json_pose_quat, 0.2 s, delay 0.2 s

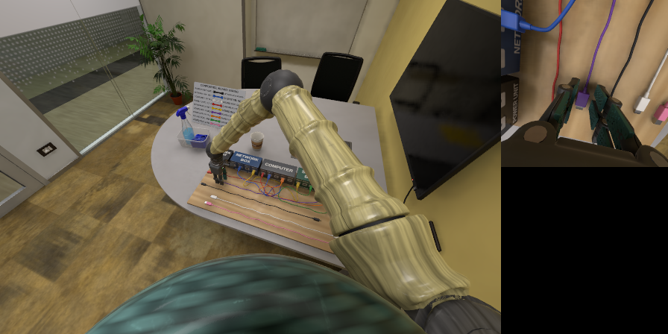R 795 59 43, 1 -1 -100, -87 49 -1, 29. Camera 128 -12 888, 65 -10 -75, -15 -99 0
{"arm": {"position": [0.795, 0.059, 0.043], "rotation": [0.002, -0.504, 0.863, -0.005], "gripper": 0.029}}

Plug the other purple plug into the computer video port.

{"arm": {"position": [0.795, 0.059, 0.035], "rotation": [0.003, -0.504, 0.864, -0.005]}}
